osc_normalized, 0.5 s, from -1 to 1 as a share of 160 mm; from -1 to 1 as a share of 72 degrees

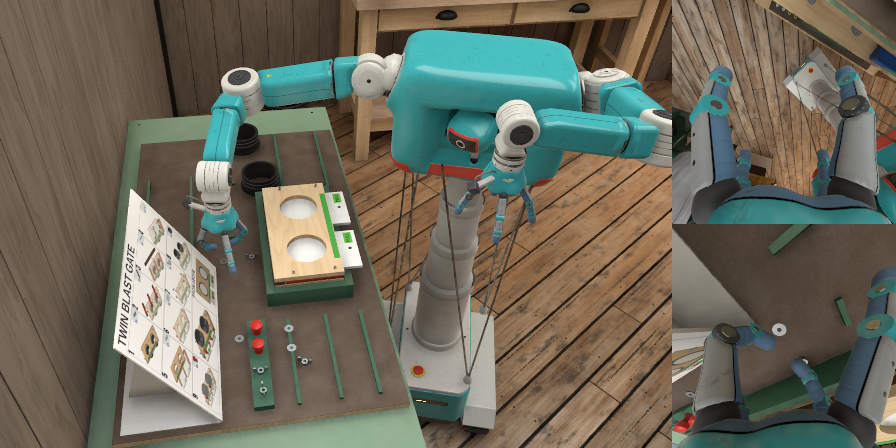R 382 -576 62, -1 0 -100, -51 86 0, 29, tips 0 -21 111, 96 0 108, 0 21 111, -92 0 112. L 419 27 294, 0 0 -100, 0 -100 0, 126, tips 0 73 123, 73 0 123, 0 -73 123, -73 0 123. Base. Camera 1444 -151 1135, -74 -11 -67, -16 99 2

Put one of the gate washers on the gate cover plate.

[0.027, -0.016, -0.119, 0.003, 0.002, -0.020, 0.54, 0.000, 0.000, 0.000, 0.000, 0.000, 0.000, 0.000, 0.000, 0.000, 0.000, 0.000, 0.000, 0.000, 0.000, 0.000, 0.000, 0.000, 0.000, -1.00, 0.000, 0.000, 0.000, 0.000, 0.000, 0.000, 0.000, 0.000, 0.000, 0.000, 0.000, 0.000, 0.000, 0.000, 0.000]
